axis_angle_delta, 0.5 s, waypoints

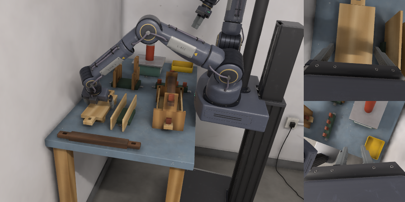R 267 -466 334, 38 22 -90, 50 -86 0, 36. L 609 190 41, 5 -54 -84, -100 -9 0, 110. Base. Camera 128 1218 647, 19 -87 -46, -97 -25 7

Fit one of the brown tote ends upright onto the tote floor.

right position: 0.0 0.0 0.0
left position: -0.3 1.8 3.0; rotation: 0.53 -0.79 -0.30 11.7
